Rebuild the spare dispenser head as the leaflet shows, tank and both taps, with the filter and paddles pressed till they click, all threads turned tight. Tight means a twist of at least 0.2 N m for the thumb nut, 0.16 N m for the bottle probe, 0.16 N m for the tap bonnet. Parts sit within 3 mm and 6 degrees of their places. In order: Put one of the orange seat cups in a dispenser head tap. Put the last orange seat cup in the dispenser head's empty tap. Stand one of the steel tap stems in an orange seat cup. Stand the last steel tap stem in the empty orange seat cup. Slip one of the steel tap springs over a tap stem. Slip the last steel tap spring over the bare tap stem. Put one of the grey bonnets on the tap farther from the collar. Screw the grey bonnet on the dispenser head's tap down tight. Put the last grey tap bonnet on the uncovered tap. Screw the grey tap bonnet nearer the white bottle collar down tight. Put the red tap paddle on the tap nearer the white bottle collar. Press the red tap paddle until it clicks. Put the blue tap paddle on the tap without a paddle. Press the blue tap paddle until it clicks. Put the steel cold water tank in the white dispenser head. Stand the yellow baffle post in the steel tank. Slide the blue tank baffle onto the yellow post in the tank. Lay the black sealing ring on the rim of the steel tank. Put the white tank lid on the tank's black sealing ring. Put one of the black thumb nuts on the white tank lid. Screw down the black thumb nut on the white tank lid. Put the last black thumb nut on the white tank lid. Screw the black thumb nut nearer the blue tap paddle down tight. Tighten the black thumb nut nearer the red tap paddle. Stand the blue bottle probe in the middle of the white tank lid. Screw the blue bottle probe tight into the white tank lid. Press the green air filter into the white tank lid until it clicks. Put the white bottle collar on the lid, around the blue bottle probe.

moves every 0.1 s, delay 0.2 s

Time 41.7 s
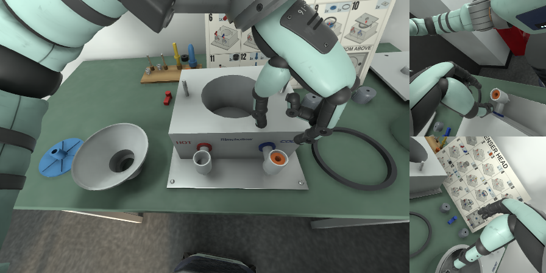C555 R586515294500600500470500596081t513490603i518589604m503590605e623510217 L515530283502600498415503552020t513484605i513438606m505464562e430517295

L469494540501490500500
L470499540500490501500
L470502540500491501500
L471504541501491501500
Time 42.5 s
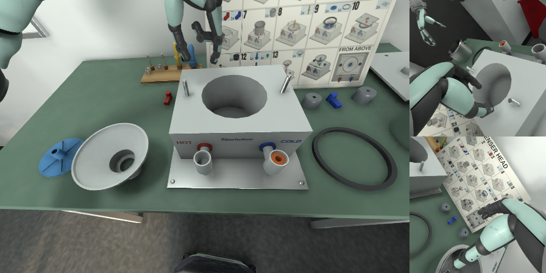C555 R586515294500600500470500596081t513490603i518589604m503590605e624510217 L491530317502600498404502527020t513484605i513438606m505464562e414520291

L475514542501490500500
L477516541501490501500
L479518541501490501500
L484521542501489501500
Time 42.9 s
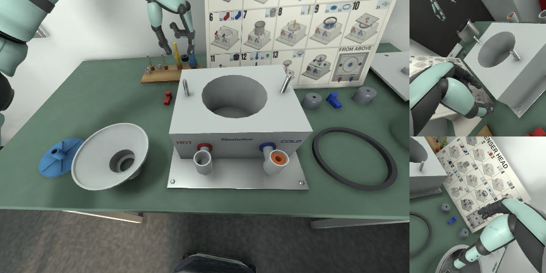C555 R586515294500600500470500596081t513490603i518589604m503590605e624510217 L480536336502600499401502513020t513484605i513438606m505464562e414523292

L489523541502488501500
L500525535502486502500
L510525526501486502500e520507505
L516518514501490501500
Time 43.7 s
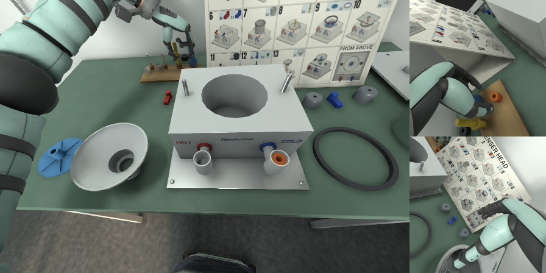C556 R586515293500600500470500596081t513490603i518589604m503590605e623510217 L479553360500600500401500483020t513484605i513438606m505464562e424528296

hold
hold
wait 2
L500498497
hold
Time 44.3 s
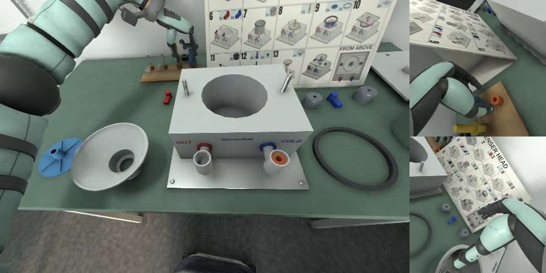C556 R586515294500600500470500596081t513490603i518589604m503590605e624510217 L480553360500600500401500483020t513484605i513438606m505464562e425528296

L499499498
hold
hold
L499509499
L498520499
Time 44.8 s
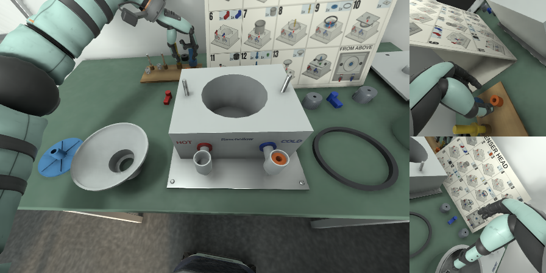C556 R586515294500600500470500596081t513490603i518589604m503590605e624510217 L480553360500600500401500483020t513484605i513438606m505464562e424528296

L498521499500499499500
L499516498
L499508498500500500500
hold
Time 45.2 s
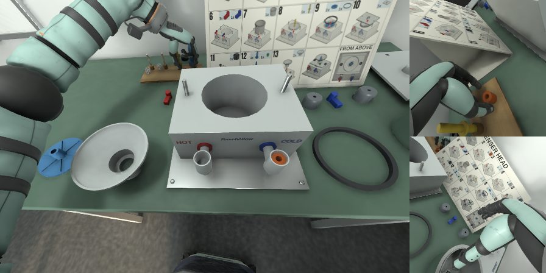C556 R586515294500600500470500596081t513490603i518589604m503590605e624510217 L480562360500600500402500482020t513484605i513438606m505464562e422534296

hold
Lt500497500i500503500
Lt500495500i500506500
Lt500495500
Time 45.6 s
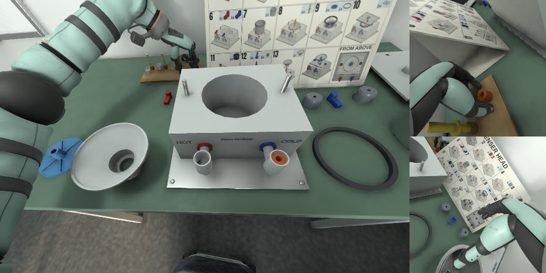C556 R586515294500600500470500596081t513490603i518589604m503590605e624510217 L480563360500600500402500483020t513483605i513438606m505464562e422534296

Lt500495500i500506500
Lt500495500i500506500
Lt500496500i500506500
Lt500496500i500506500
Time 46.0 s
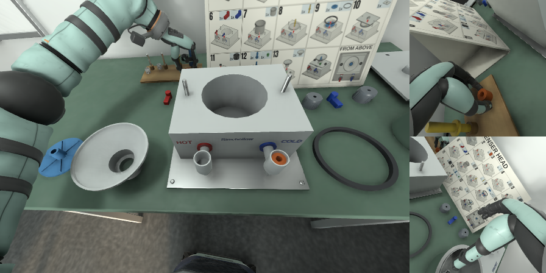C556 R586515294500600500470500596081t513490603i518589604m503590605e624510217 L480563360500600500402500483010t513477605i513445606m505464562e422534296

Lt500499499i500503499
Lt500494498i501507497m500500499
Lt500490497i501510496m500500497
Li501509497
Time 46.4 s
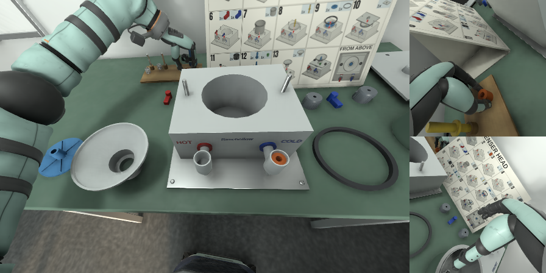C556 R586515294500600500470500596081t513490603i518589604m503590605e624510217 L480563360500600500402500483008t513477604i513448605m505464562e422534296

Lm500500497
Lm500500497
Lt501490498
Lm500500497
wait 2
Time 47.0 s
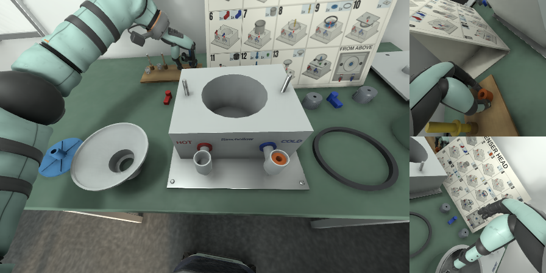C556 R586515294500600500470500596081t513490603i518589604m503590605e624510217 L480563360500600500402500483007t513475604i513449605m505463557e422534296

L500489496t501491497m500500498
L500478492
L499471482500502500500
L500468473500503500500m500499498
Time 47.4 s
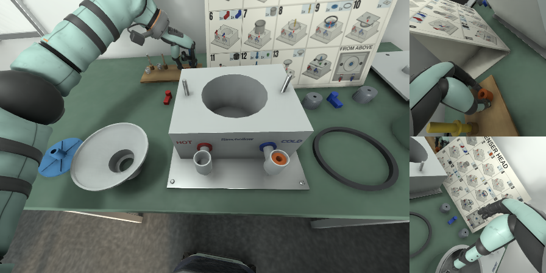C556 R586515293500600500470500596081t513490603i518589604m503590605e624510217 L480560359500600500402500482007t513475604i513448605m505463555e421532296

L501465466500505500500t501490497i501510497
L501465461499507500500e487483493
L502468459499507500500e487483492
L504470457499507500500i502510497
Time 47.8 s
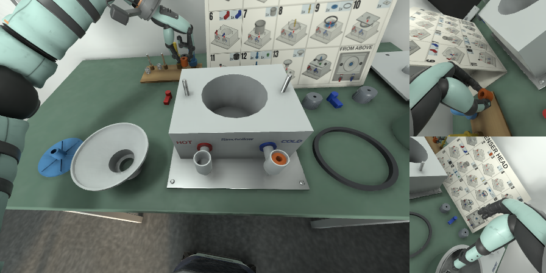C556 R586515294500600500470500596081t513490603i518589604m503590605e624510217 L481546347500600501401500488007t513475604i513448605m505462553e413525292

L504472455499507500500
L504474454499507500500
L505476453499508499500
L506478452499508499500
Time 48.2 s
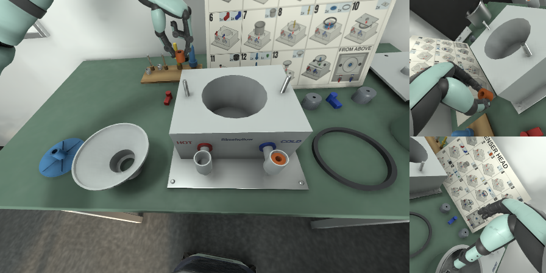C555 R586515294500600500470500596081t513490603i518589604m503590605e624510217 L483533326499600501400499500007t513475604i513448605m505462553e407519288

L506481451499507500500
L506483451499507500500
L507485450499508500500
L508488449499509500500
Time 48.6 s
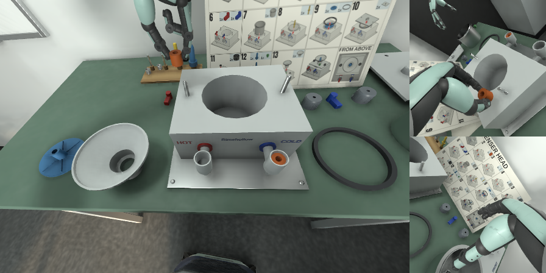C555 R586515294500600500470500596081t513490603i518589604m503590605e624510217 L485526308500600501400500509007t513475604i514448605m505462553e403515285

L509493449499510500500e501492497
L509499450498510500500
L510509453498512500500
L510520460499514500500
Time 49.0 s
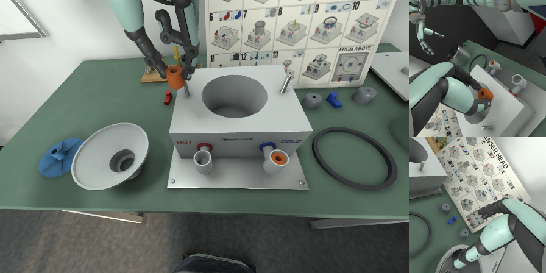C556 R586515293500600500470500595081t513490603i518589604m503590605e624510217 L489522286500600501402499522007t513475604i514448605m505462553e403510283

L508530477499513500500
L505535495499511499500
L502531505499507499500
L500521508
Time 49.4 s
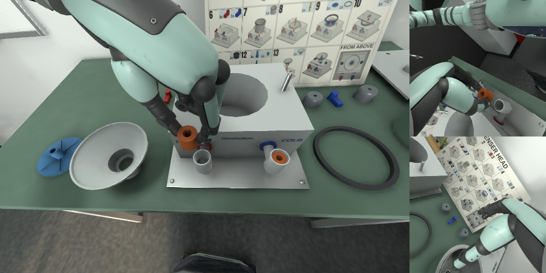C556 R586514293500600500470500596081t513490603i518589604m503590605e623510217 L493532273499600501408499540007t513475604i514448605m505462553e406516287

L500510504
hold
hold
hold
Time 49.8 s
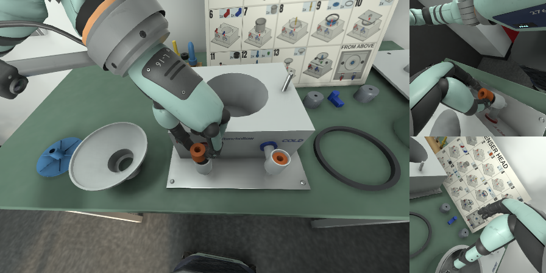C556 R586514293500600500470500596081t513490603i518589604m503590605e624510217 L494540275500600500410500544007t513475604i514448605m505462553e406520288

hold
hold
L499498500
hold
Lt502491498
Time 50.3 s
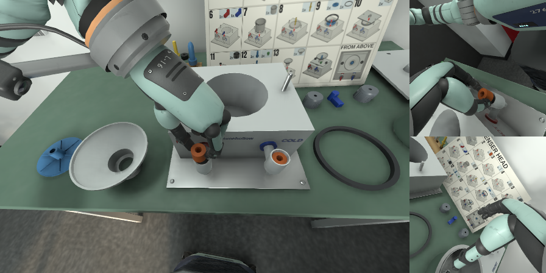C556 R586514293500600500470500596081t513490603i518589604m503590605e623510217 L494540275500600500410500543007t513475604i514448605m505462553e406520288

hold
hold
L500500500
L501502501499500500500
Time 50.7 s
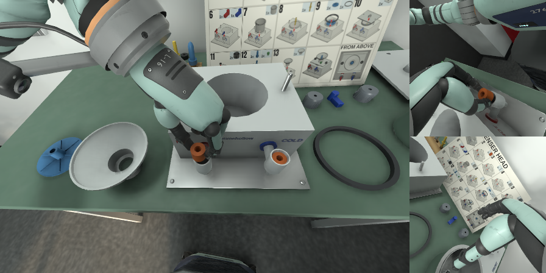C556 R586514293500600500470500596081t513490603i518589604m503590605e623510217 L494540275500600500410500543007t514475604i514448605m505462553e405520288

L501502500
L500502499
L499502499
L499502499
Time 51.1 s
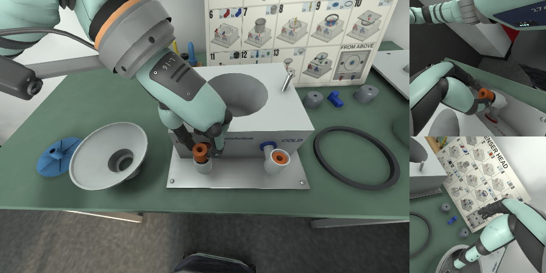C556 R586514293500600500470500596081t513490603i518589604m503590605e623510217 L494542276500600499410501543007t514475604i514449605m505462553e406521288

L499504499
L499505499
L499503499
hold
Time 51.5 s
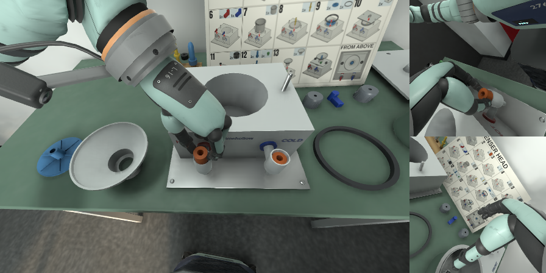C556 R586514293500600500470500596081t513490603i518589604m503590605e623510217 L494544276500600499410501543007t514475604i514448605m505462553e405523288

hold
Lt500495499i500505499
Lt500499500i501500500
Lt500501500i500499500
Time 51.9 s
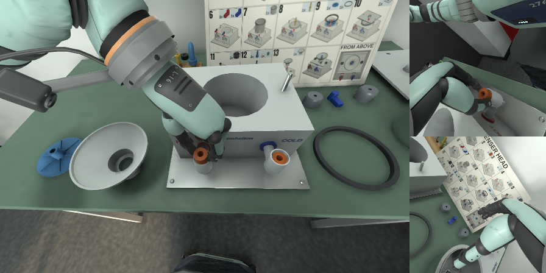C556 R586514293500600500470500596081t513490603i518589604m503590605e623510217 L494544276500600499410501543007t514475604i513448605m505462553e405523288

Lt500502500i500498500
Lt500502500i500498500
Lt500503500i500497500
Lt500504500i500493500m500501504
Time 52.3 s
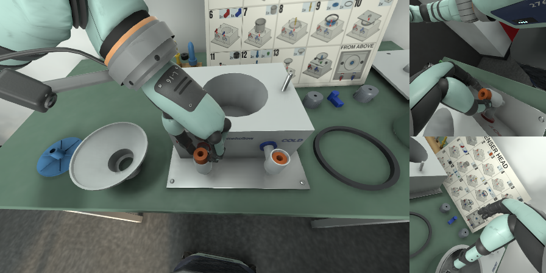C556 R586514293500600500470500596081t513490603i518589604m503590605e623510217 L494544276500600499410501543011t514478605i513446605m505462553e405523288

Lm500500505
Lt499502500i499497500m500500505
Lm500500505
L499494499m500500504
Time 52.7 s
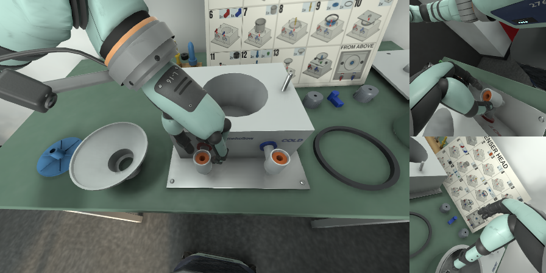C556 R586514293500600500470500596081t513490603i518589604m503590605e623510217 L494544276500600499410501543017t513481605i513440605m505463557e405523288

L499485499m500501503
L500479499m500500502
L500479499
L499485499m500500501
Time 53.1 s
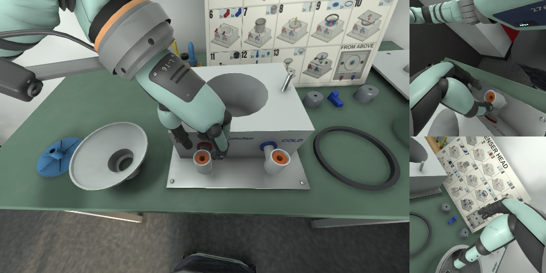C556 R586514293500600500470500596081t513490603i518589604m503590605e623510217 L494539276500600499410501544017t513481605i513440606m505463561e406520288

L499493499m500500501
hold
hold
hold
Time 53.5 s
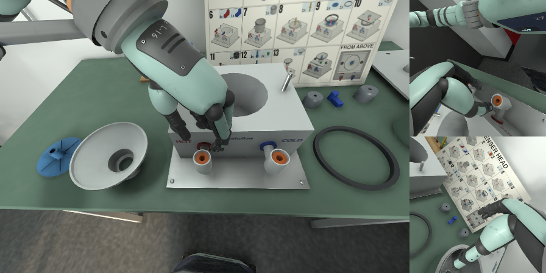C556 R586514293500600500470500596081t513490603i518589604m503590605e623510217 L494536276500600499410501543017t513481605i513440606m505463562e407518288

Lt500503501i500496501m500500504
Lt500512501i501486501m499497518
Lt500522500i504478500m498478536
Lt500525498i504477498m498454538
Lt500519498i505483498m500455525
Li505491498m502466508
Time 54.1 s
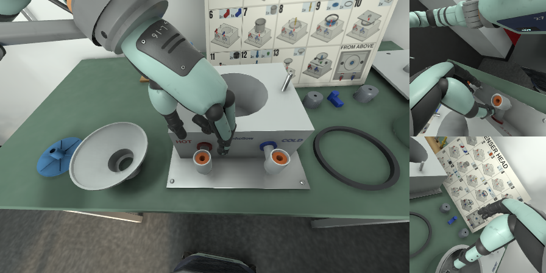C556 R586514293500600500470500596081t513490603i518589604m503590605e623510217 L494536276500600499410501543044t512496606i515424607m504455590e407518288

Li503496499m502484500
hold
hold
hold
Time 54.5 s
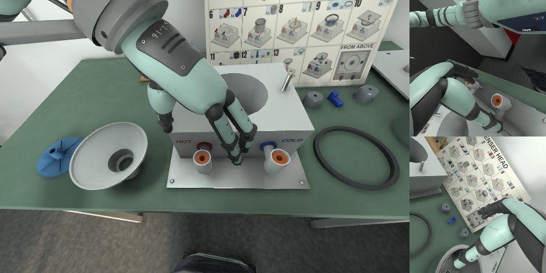C556 R586514293500600500470500596081t513490603i518589604m503590605e623510217 L494536276500600499410501543081t513510603i520411604m505412606e407518288

L490498505500498500500t500491501i500508501m500504500
L481498513500494500500t500486501i500514501m500510500
L476498520501488500500t500485501i500514501m500512500
L474497527501484500500t500487500i500512500m500512500
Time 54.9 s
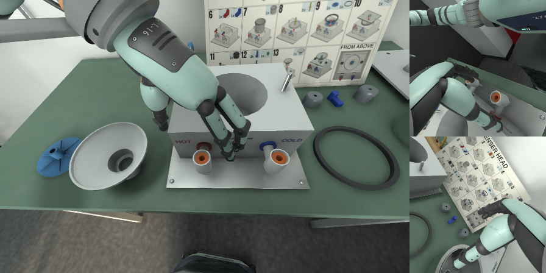C556 R586514293500600500470500596081t513490603i518589604m503590605e623510217 L490535279500600499408501540074t513503604i520418605m505415605e403519286

L472496533500482500500t500488500i500512500m500512500e476498482
L471496538500482500500t500487500i500512500m500512500
L472497542501482500500t500487500i500512500m500512500
L473498544501483501500t500489500i500511500m500512500
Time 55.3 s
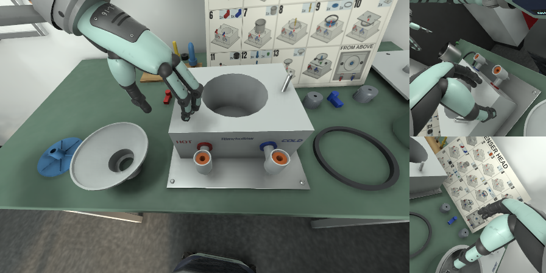C556 R586515294500600500470500596081t513490603i518589604m503590605e624510217 L479535294501600499401501514043t513488605i520434605m505430605e392519278

L473498545501484501500t500497500i500505500m500511500
L474498546501484501500t500497500i500504500m500505500
L476499546501484501500t500499500m500501500
L478500547501484501500t500494499i500504499m500501499
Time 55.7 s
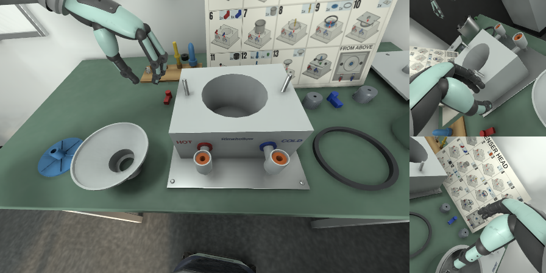C556 R586515294500600500470500596081t513490603i518589604m503590605e624510217 L467535314501600499401500489024t513479605i520443605m505443605e389520275

L478501548501484501500t500499500i500501500m500501500
L479502548501484500500t500496499i500502499m500504499
L481504548501484500500t500501500i500499500m500501500
L482506548501483501500
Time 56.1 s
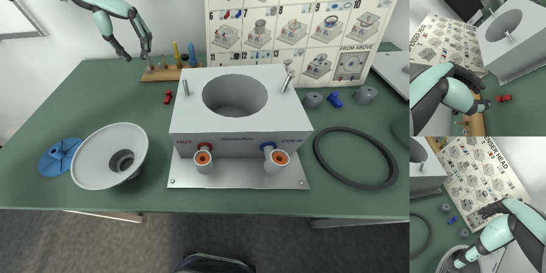C556 R586515294500600500470500596081t513490603i518589604m503590605e624510217 L457535335501600499406500466018t513476604i520445605m505444605e392521278

L484508548501482501500
L486510547502482501500e522502516
L490512544502482501500e524502516
L493513539502484501500e526504517
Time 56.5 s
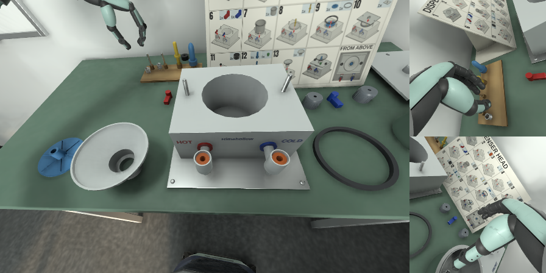C556 R586515294500600500470500596081t513490603i518589604m503590605e624510217 L449540357501600498418499442019t513476604i520445605m505445605e399522284

L496513530502489501500e524505515
L499511520502494501500
L501506509501497501500
L502501502
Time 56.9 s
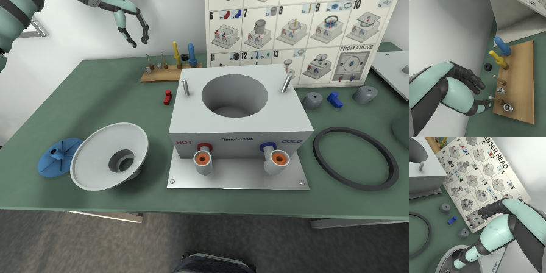C556 R586515294500600500470500596081t513490603i518589604m503590605e624510217 L446546371500600499430499429019t513477604i520445605m505445605e408524290

hold
hold
hold
hold
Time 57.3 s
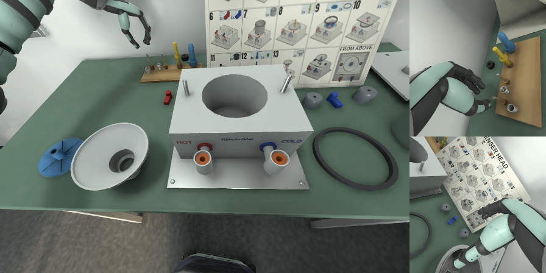C556 R586515294500600500470500596081t513490603i518589604m503590605e624510217 L447546372499600499430499428019t513477604i520445605m505445605e409524290

hold
L501498498
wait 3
L499512497501500499500
L499524497
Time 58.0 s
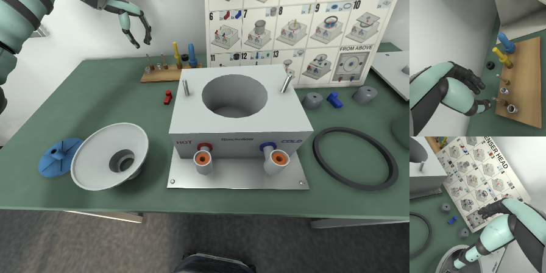C556 R586515294500600500470500596081t513490603i518589604m503590605e624510217 L447546372499600499430499428019t513477604i520445605m505445605e409524290

L498525498
L499519498
L500510498
hold
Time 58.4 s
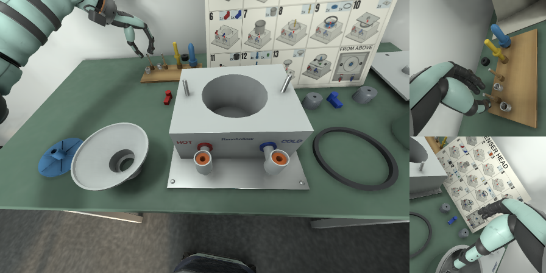C556 R586515294500600500470500596081t513490603i518589604m503590605e624510217 L447556371500600500430500428019t513477604i520445605m505445605e405529289

hold
Lt500498500i500501500m500502500
Lt500496500i500504500m500504500
Lm500504500
Lt500496500i500504500m500504500
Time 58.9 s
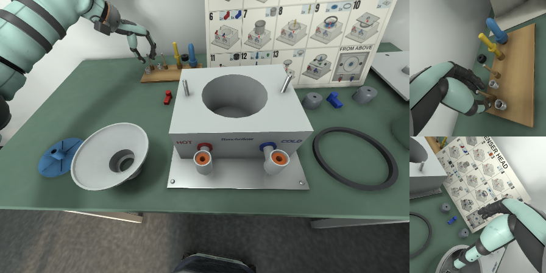C556 R586515294500600500470500596081t513490603i518589604m503590605e624510217 L447558371500600500430500428018t513476604i520445605m505445605e404530289

Lt500496500i500504500m500504500
Li500504500m500504500
Lt500496500i500504500m500504500
Lt500496500i500504500m500504500
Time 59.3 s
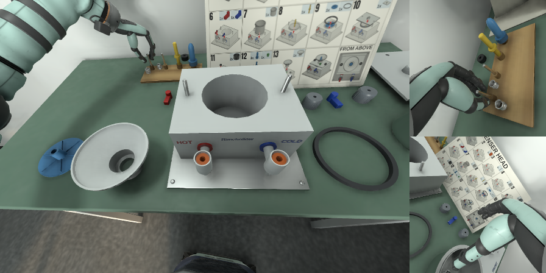C556 R586515294500600500470500596081t513490603i518589604m503590605e624510217 L447558371500600500430500428007t513471604i520451605m505451605e404530289

Li500504500m500505500
Lt500496500i500504500m500505500
Lt500496500i500504500
Lt500498499i500501499m500500499
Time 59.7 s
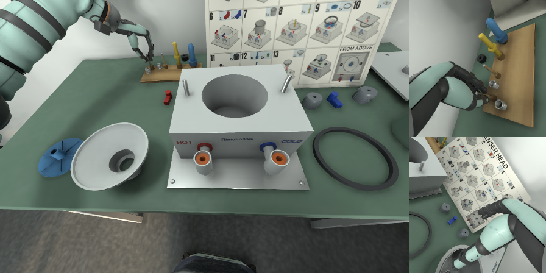C556 R586515294500600500470500596081t513490603i518589604m503590605e624510217 L447558371500600500430500428000t513468604i520455605m505455605e404530289

Lt500498499
Lt500496499i499503499m500502499
hold
hold
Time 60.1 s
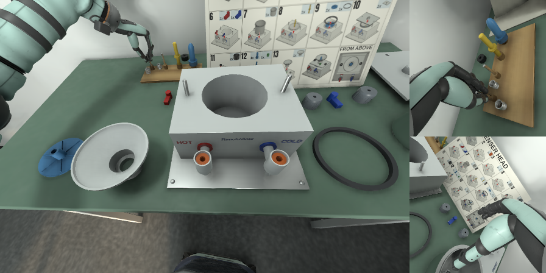C556 R586515294500600500470500596081t513490603i518589604m503590605e624510217 L447558371500600500430500428000t513466604i520455605m505456605e404530289

hold
hold
L500488499
L500477497
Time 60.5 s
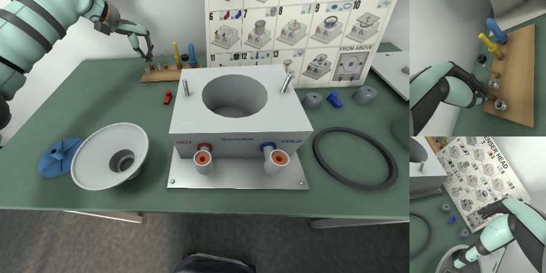C556 R586515294500600500470500596081t513490603i518589604m503590605e624510217 L447558371500600500430500428000t513465605i520456606m505458605e404530289

L504469488500504500500
L509465478500508500500
L514468469500511500500
L518473461500512500500e490488492
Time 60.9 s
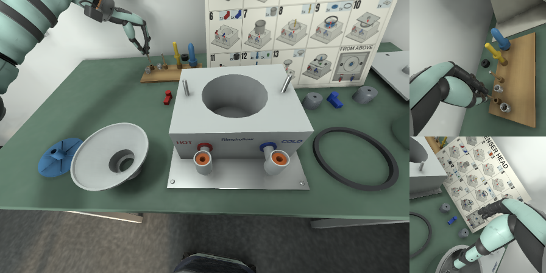C556 R586515294500600500470500596081t513490603i518589604m503590605e624510217 L448548368500600500427500431000t513465604i520457605m505458605e404525288

L520477456499511500500
L521481454499511500500
L522484453499511500500
L522486453499510500500
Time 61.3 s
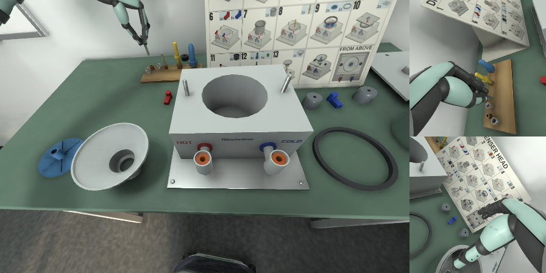C556 R586515294500600500470500596081t513490603i518589604m503590605e624510217 L458536349499600501416500446000t513465604i520457605m505458605e398520283

L522487453498509500500
L522489452498509500500
L522491452499509499500
L522492452499509499500
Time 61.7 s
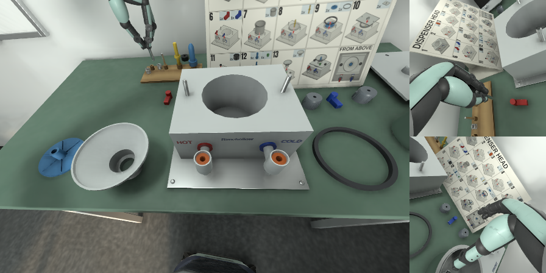C556 R586515294500600500470500596081t513490603i518589604m503590605e624510217 L466531331499600501410499457000t513465604i520457605m505458605e394517279

L522493452499509500500
L523494451499510500500e503492499
L523496451498510500500
L523498452498510500500
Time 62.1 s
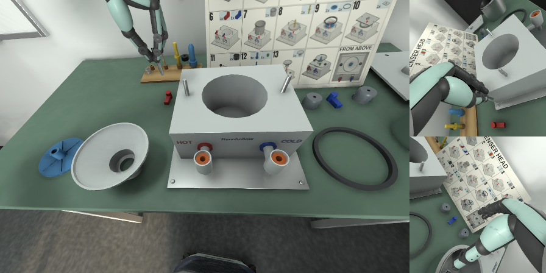C556 R586515294500600500470500596081t513490603i518589604m503590605e624510217 L476529311499600501405499469000t513465604i520457605m505458605e394514278

L523501452499511500500
L522504452499512500500
L520509456499513499500
L517513463499513499500
